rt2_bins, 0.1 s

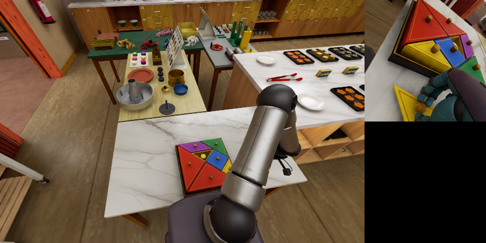R 298 -277 30, 0 0 -100, 25 97 0, 16, tips 15 31 124, 24 62 125, 6 62 125, -10 40 66, -22 39 60. Base. Camera 18 139 825, 64 -10 -76, -16 -99 0

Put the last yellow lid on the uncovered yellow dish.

0 128 128 128 128 128 128 232 128 129 128 128 128 128 128 127 128 128 128 128 128 128 128 128 128 128
